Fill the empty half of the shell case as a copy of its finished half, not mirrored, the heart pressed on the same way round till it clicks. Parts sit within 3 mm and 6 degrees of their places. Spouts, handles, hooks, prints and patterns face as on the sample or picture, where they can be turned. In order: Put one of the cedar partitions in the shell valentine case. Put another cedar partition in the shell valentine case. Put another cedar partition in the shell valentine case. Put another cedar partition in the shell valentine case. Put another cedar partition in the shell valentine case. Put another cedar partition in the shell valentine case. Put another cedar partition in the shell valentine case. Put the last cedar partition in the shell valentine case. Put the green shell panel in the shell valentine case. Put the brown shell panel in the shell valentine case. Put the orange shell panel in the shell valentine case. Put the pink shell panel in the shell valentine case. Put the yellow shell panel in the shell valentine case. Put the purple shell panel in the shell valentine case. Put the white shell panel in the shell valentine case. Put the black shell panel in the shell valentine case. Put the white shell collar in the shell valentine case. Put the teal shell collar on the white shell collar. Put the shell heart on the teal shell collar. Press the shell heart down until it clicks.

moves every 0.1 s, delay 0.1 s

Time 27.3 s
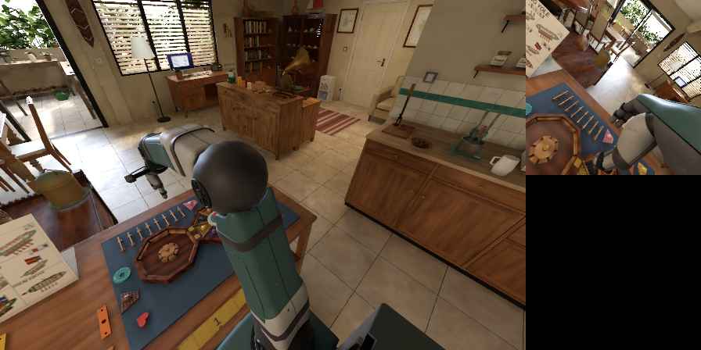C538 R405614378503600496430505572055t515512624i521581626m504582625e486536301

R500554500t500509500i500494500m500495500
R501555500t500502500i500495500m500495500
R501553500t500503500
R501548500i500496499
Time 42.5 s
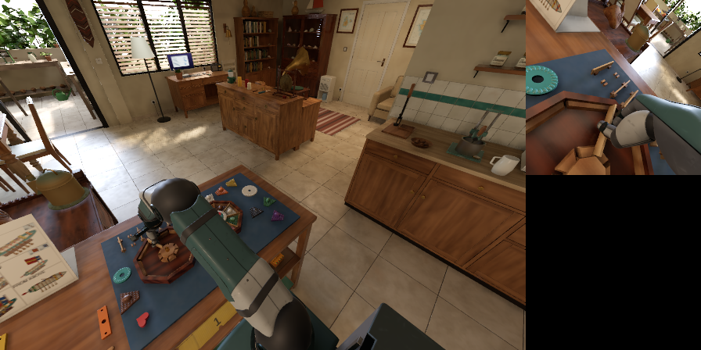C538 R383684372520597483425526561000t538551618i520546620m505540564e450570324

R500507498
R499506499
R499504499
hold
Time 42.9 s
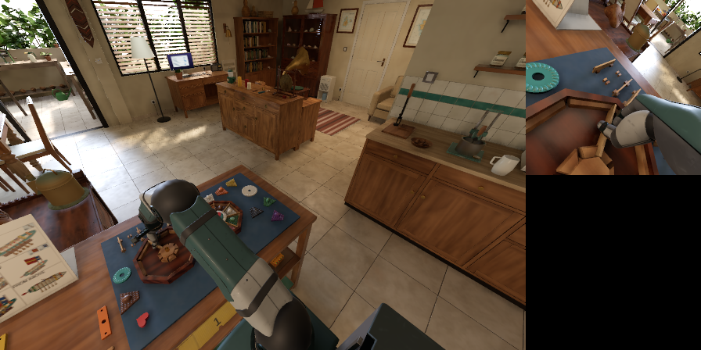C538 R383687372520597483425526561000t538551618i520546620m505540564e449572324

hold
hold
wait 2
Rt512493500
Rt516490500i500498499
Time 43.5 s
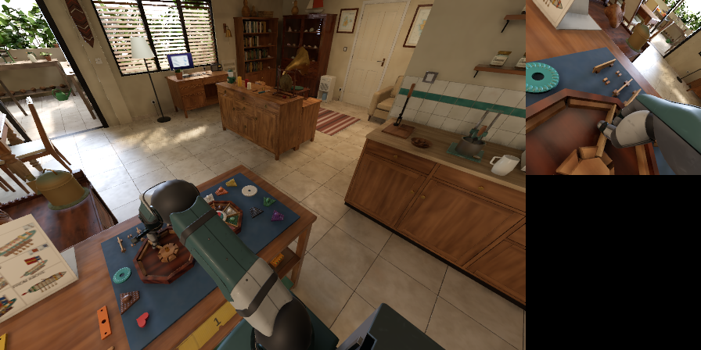C538 R383687372520597483425526561000t538551618i520546620m505540564e449572324

Rt516487501i500497499
Rt513498497i500497499
Rt507505496
Rt503507496i500498498
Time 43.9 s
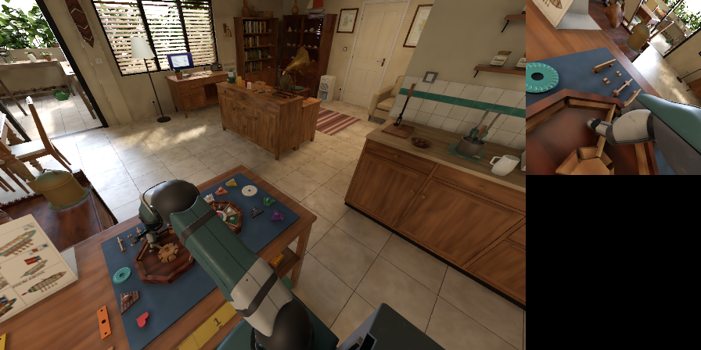C538 R383687372520597483425526561000t557541617i520545620m505540564e449572324

Rt499505498
Ri500499498
Ri500500499
hold
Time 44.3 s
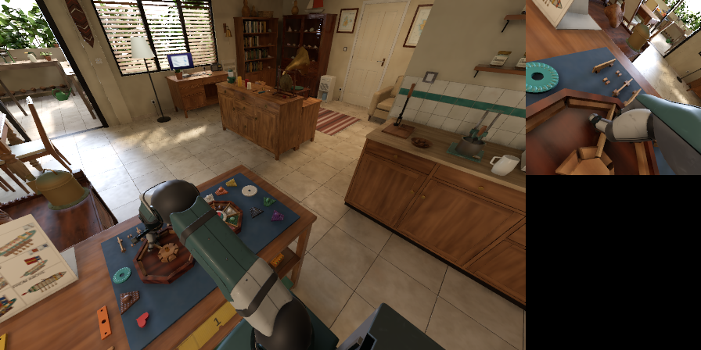C538 R383687372520597483425526561000t557547614i521545619m505540564e449572324

Ri500500501
R500500499
Ri500499502
R501500500
R501500501i500498501
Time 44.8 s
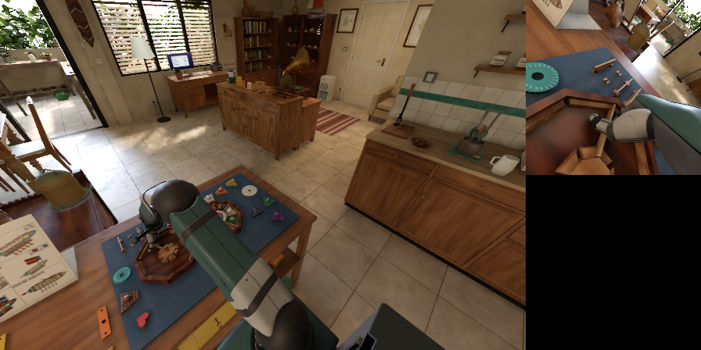C538 R383687372520597483425526561000t557547614i521546620m505540564e449572324

R501498501i500498499
R501495501i500499498
R501492500i500503499
R500489501i499506500
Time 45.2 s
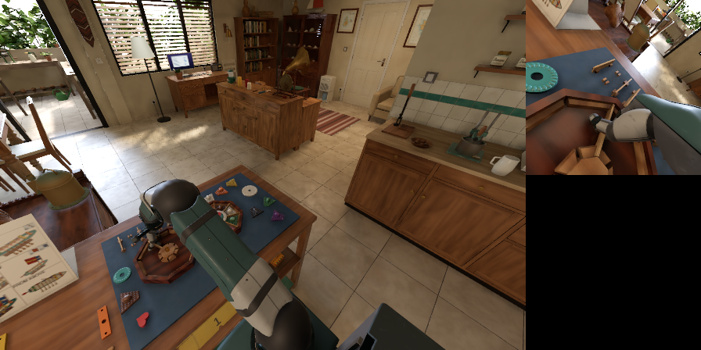C538 R383686372520597483425526561000t557547614i521544621m505540564e450571324

R499481504500501500500i500502500
R497474510499503500500t498499501i500499500
R492474523497508499500t496499503
R486480537495512499500t495498503
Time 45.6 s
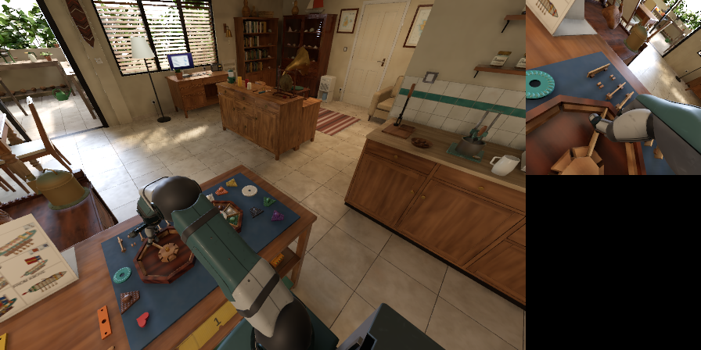C538 R383679374519596482426526562000t557547614i520547620m505540564e451569324

R482490547494514498500i500499500
R481496551494515498500
R484499544495513499500t499499501
R488499535497510500500
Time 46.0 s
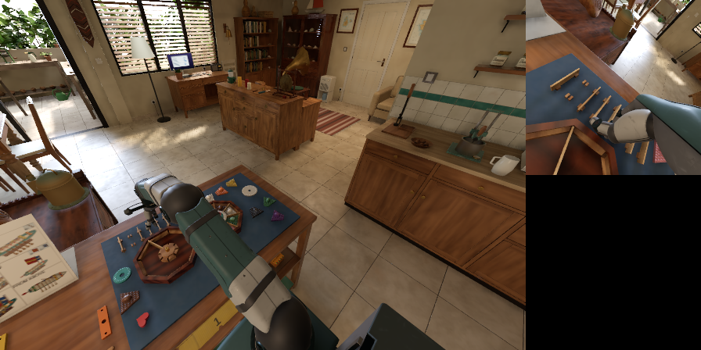C538 R376673391518594471440534572000t552546617i520545620m505540564e448583332

R492503521499506500500
R497508510
R499509503
R499507501
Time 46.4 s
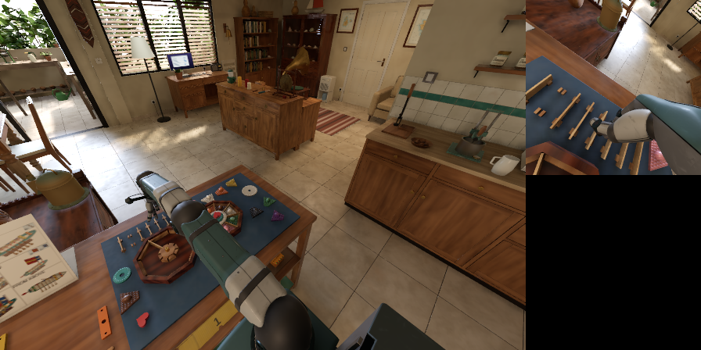C538 R373675400515593466447537577000t551545618i520545620m505540564e446602337

R499505500500500500500
hold
hold
hold
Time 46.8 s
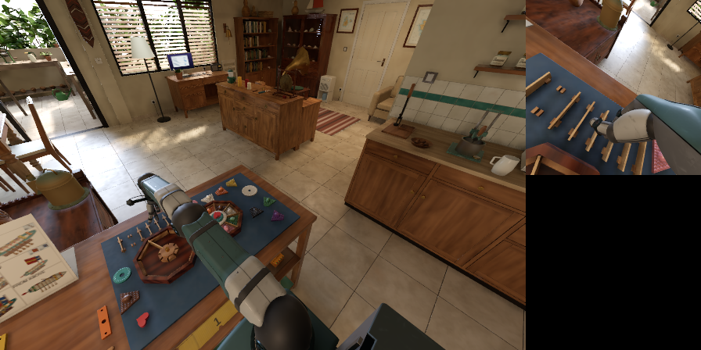C538 R372677401515593466447537577000t551545618i520545620m505540564e446604337

R501502500t500499500
R501506501
R502512501500501500500
R502517500
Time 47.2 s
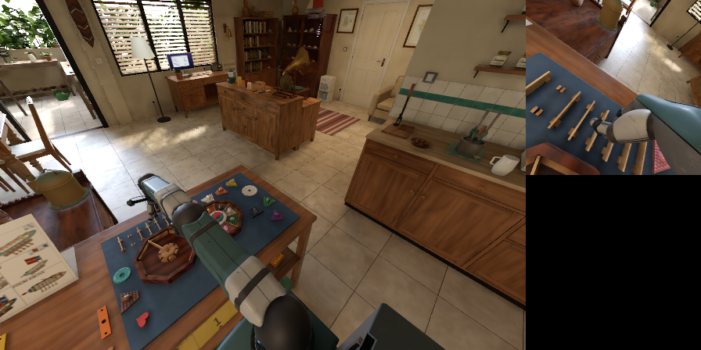C538 R373678401515593466447537577000t551545618i520545620m505540564e446604338

R501519500500501500500
R500518500t500501500
R500514500
R500511500
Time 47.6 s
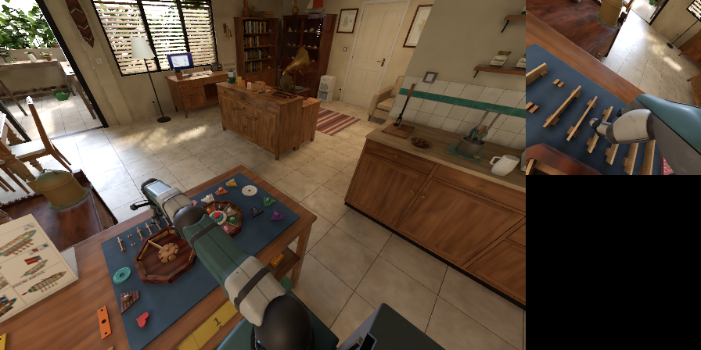C538 R373685401514593466448537577000t551544618i520545620m505540564e446608338

R499507500t500499500
R499505499
R498503497
R497500497500499500500t500501500
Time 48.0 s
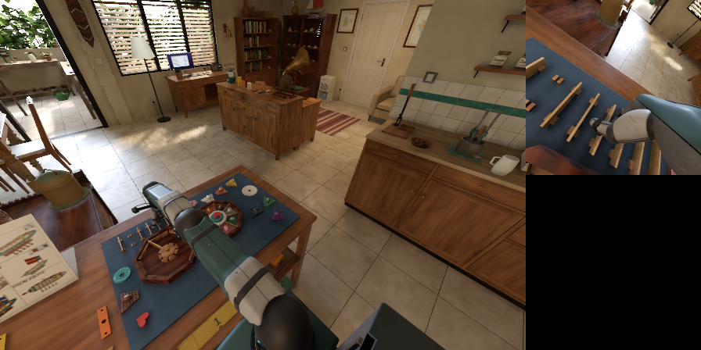C538 R373689401514593466448537577000t551545618i520545620m505540564e446610338

hold
hold
Rt500499500
Ri500501500
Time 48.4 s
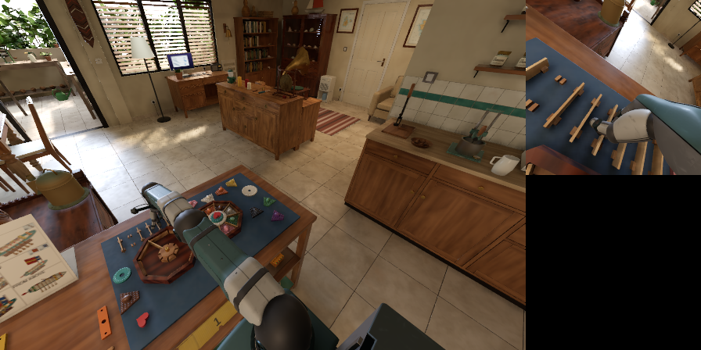C538 R372689400515593466448537577000t551545618i520545620m505540564e445611338

R499500499t495502501
hold
Rt495503500
Rt495501501
Rt495500501
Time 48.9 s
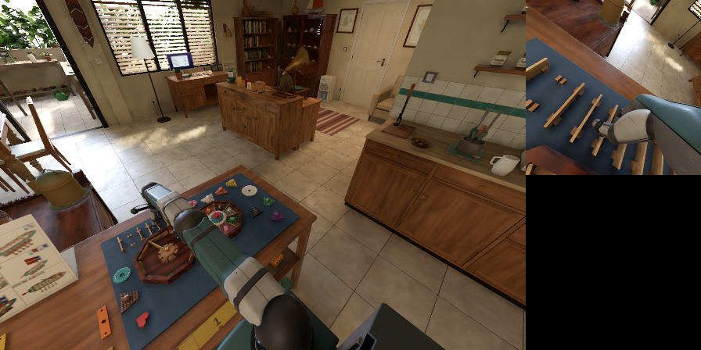C538 R372689400515593466448537577000t546547619i520545619m505540564e445611338

Rt495501501
Rt495502500
Rt495503499
Rt495502499
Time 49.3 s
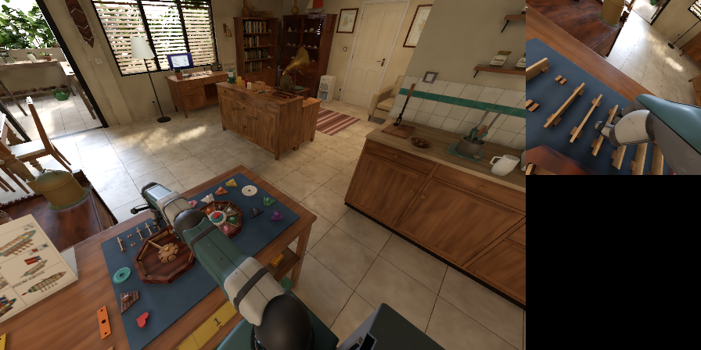C538 R372689400515593466448537577000t540548620i520546619m505540564e445611338

Rt495502499
Rt495504499
R500500500t496505499
hold
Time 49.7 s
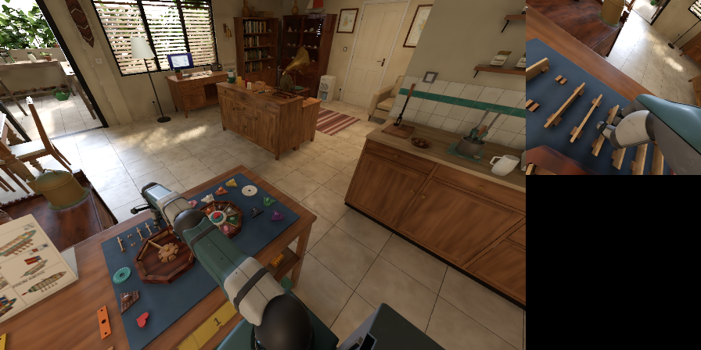C538 R372689400515593466448537577000t538549619i520546620m505540564e445611338

Rt497503499
R500499500
hold
R500498500
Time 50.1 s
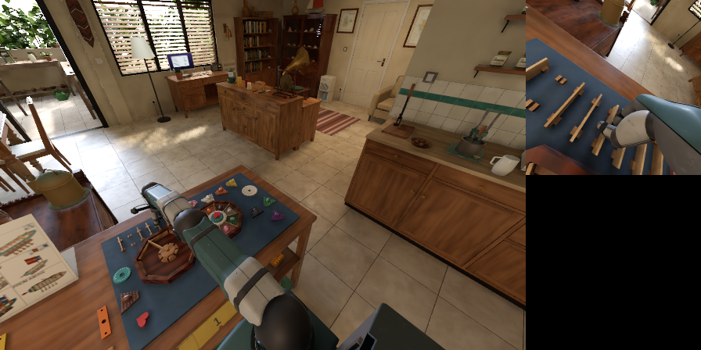C538 R372689400515593466448537577000t538549619i520546620m505540564e445610338

R499497500
R499495500
R500493499
R500489499
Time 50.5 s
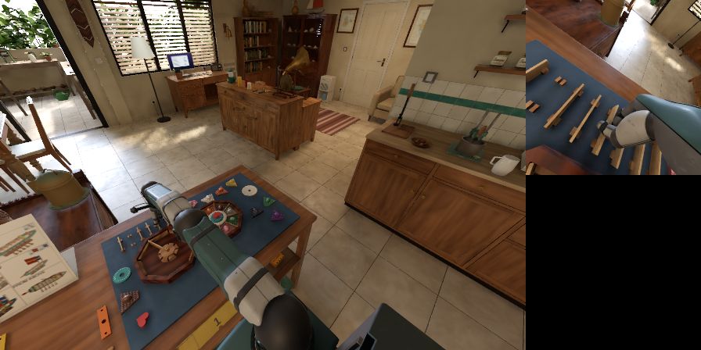C538 R372688400515593466448537577000t538550618i520547620m505540564e445610338

R500486499
R500486500
R500488500
R500493500
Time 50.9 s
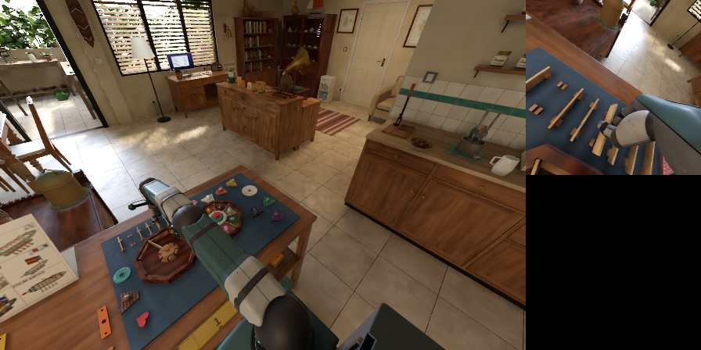C538 R372682400515593466448537577000t538550618i520547620m505540564e445606337

R500497500
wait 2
R500496500
R500491500500501500500
R500482497499503500500
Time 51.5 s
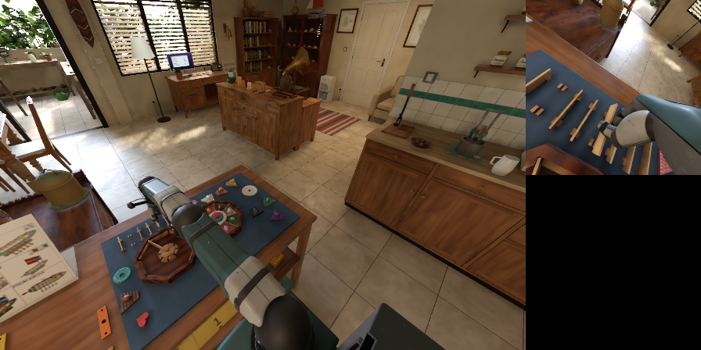C538 R372681400515593466448537577000t538550618i520547620m505540564e446605337

R500474493497507500500
R500474483493517500500
R501480473490528500500
R501489465487537498500
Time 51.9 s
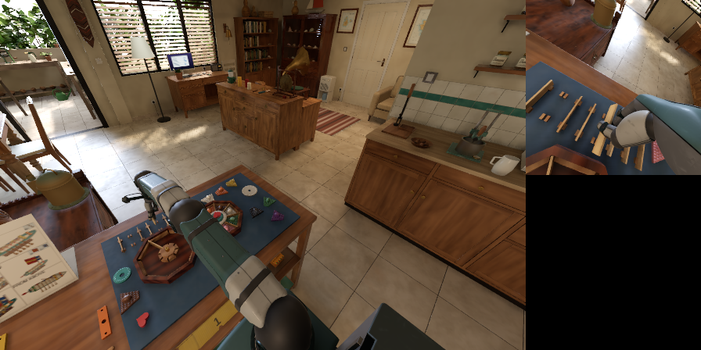C538 R372672396510591460457540581000t538550618i520547620m505540564e446597336

R501494461487542497500
R502498461487544495500
R503498462489545494500
R504499464491545492500
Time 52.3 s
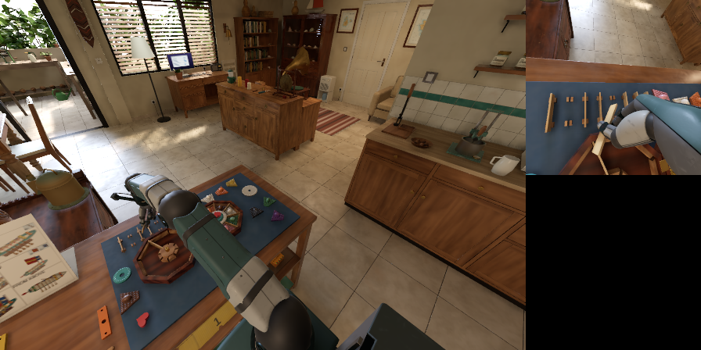C538 R371668381485583446506555583000t538550618i520547620m505540564e446584330

R505500464492545491500
R507502465494545489500
R509503465496545488500
R510503467498542487500
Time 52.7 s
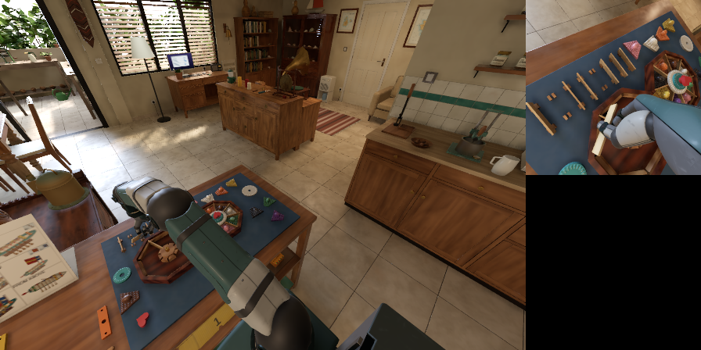C538 R372668368464580452553560560000t538550618i520547620m505540564e445577323

R510503469500539487500
R509503475501531489500
R507504483501522492500
R504507492501511495500
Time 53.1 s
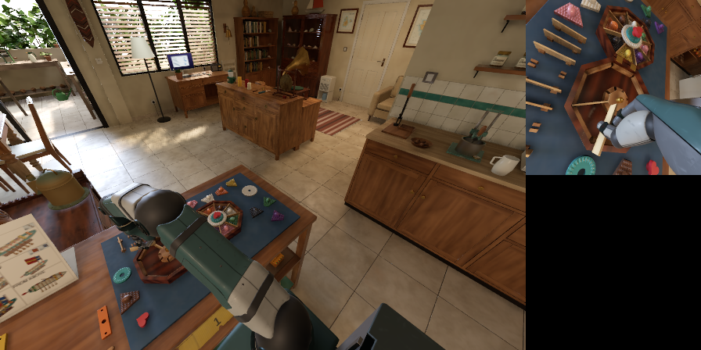C538 R376670354457587476587547513000t538550618i520547620m505540564e443573317

R501510497500504498500
R500510500
R500507500
R500504500
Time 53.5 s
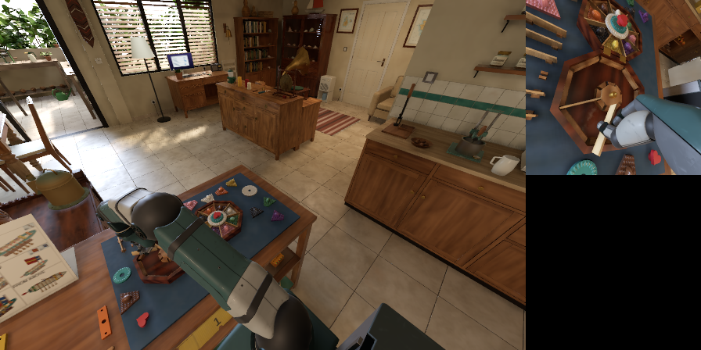C538 R377674352458589481590543504000t538550618i520547620m505540564e442575317

R500501500
hold
hold
hold
R502504501
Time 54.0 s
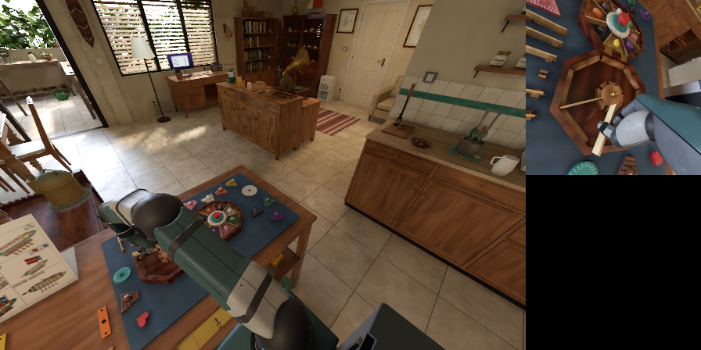C538 R377674352458589481590543505000t538550618i520547620m505540564e442575317

R504508502500501500500
R505510502
R503510501
R501511500
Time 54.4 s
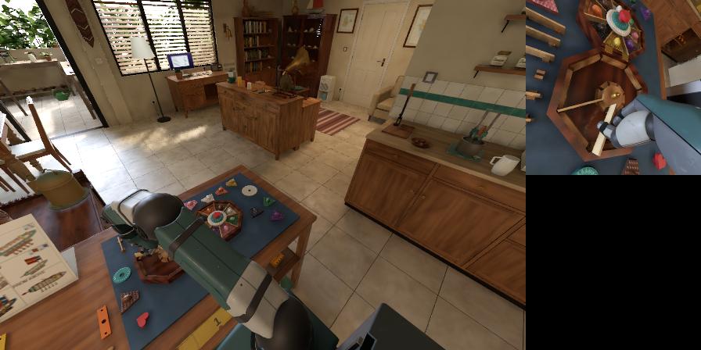C538 R378677353458589482590543504000t538550618i520547620m505540564e442576317

R498510499
R498507499
R499504499
R499501500
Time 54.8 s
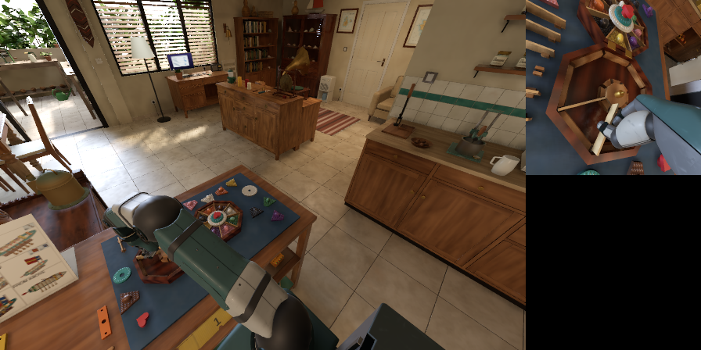C538 R378681353458589482590543504000t538550618i520547620m505540564e441578318

R498500499500499500500
R497500499
R497500499
R499501500
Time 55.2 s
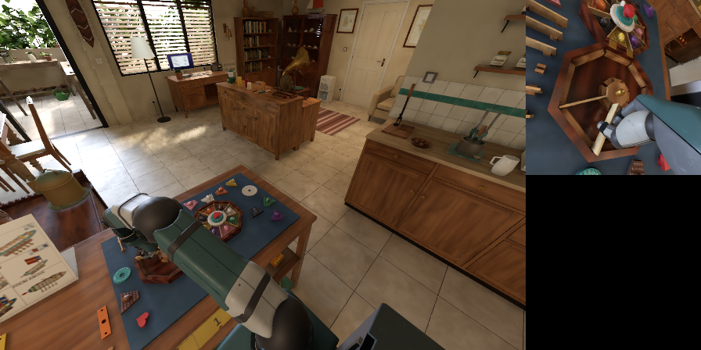C538 R377681352458589481590543505000t538550618i520547620m505540564e440579318

hold
hold
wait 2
R500501500500501500500
R500502500
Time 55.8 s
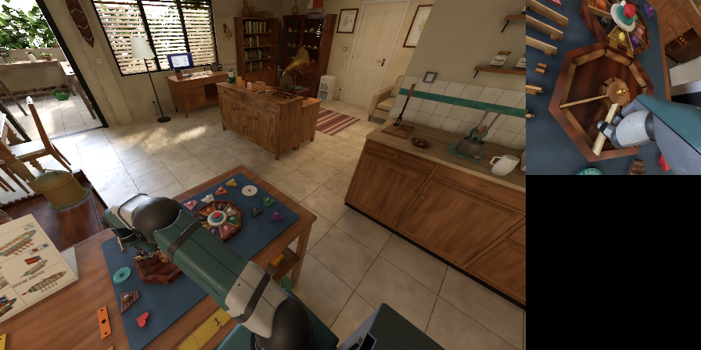C538 R377682352458589481590543505000t538551618i520548620m505540564e440579318

R500503500
R500504501
R500505501
R500507501
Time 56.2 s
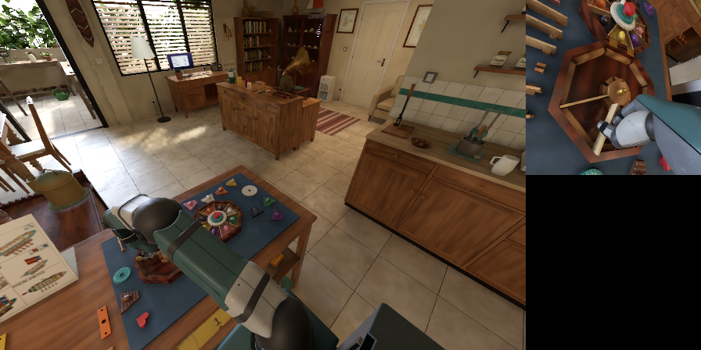C538 R377683352458589482590543504000t538551618i520548620m505540564e440580318

R501508501
R500507501
R500505500
hold
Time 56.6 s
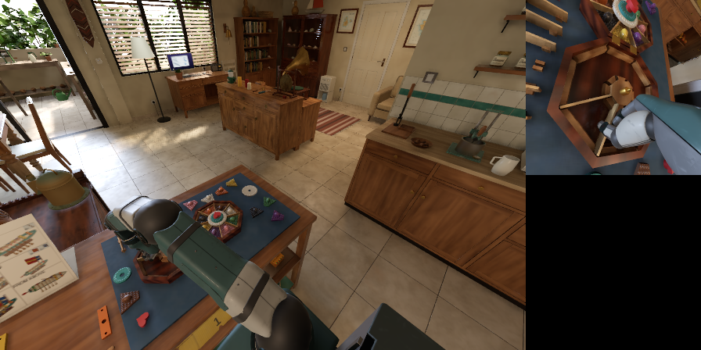C538 R377686353458589482590543504000t538551618i520547620m505540564e439581319

hold
hold
hold
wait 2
Rt512493501i500496499
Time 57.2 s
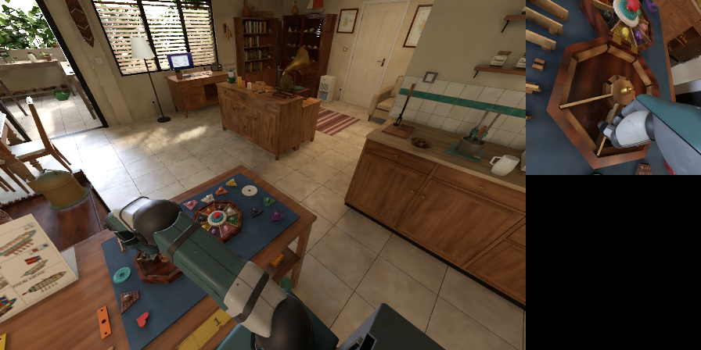C538 R377686353458589482590543504000t538551618i520547620m505540564e439582319

Rt516490501i500494498
Rt516487501i499492497
Rt513499495i499493496
Rt508505495
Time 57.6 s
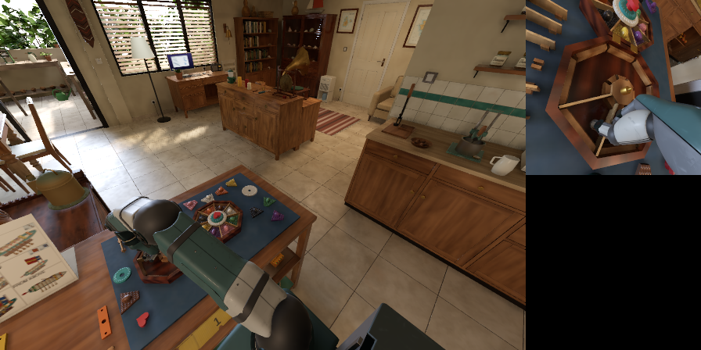C538 R377686352458589482590543504000t552542619i520544620m505540564e439582319

Rt503507496i501498498
Ri501502499
Ri502505501
Ri503508502
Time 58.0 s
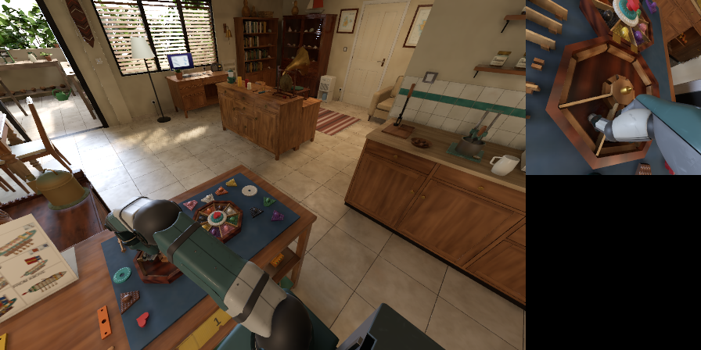C538 R377686352458589482590543504000t559546615i520542618m505540564e439582319

Rt499501500i502509504
Ri500509505
Ri498504504
Ri497497501
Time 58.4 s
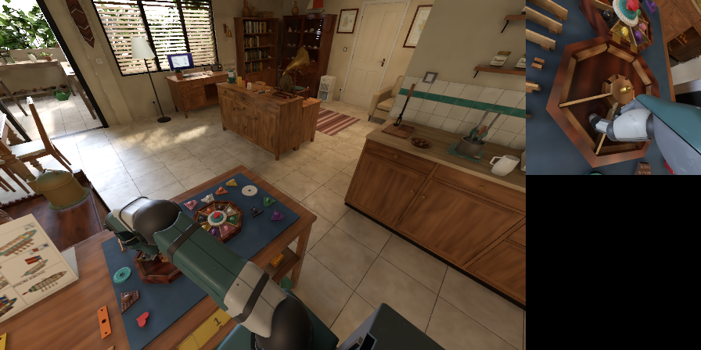C538 R377686352458589482590543504000t558547615i522548620m505540564e439581319

R501500500i498490498
R501499498i499485495
R501496498i500485492
R500494498i500492494
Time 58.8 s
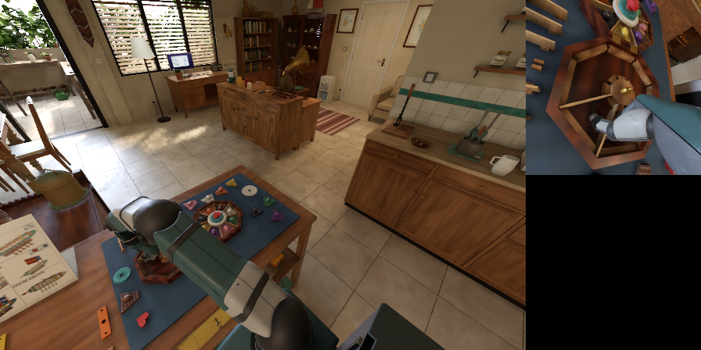C538 R377686352458589482590543504000t557548615i519546622m505540564e439581318

R499491499i500505500
R499490500500499500500t499499501i500510503
R499482500499497501500t496498502i500509504
R499476501498492501500t495498502i501504502
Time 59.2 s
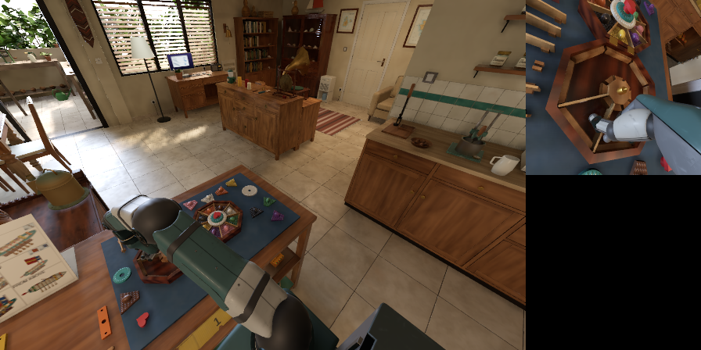C538 R377684352458589482590543504000t557548615i520539617m505540564e440579318

R498477502497482503500t496498502
R496483503495471506500
R496490504494462507500t499500501
R496495504493457508500t499500501
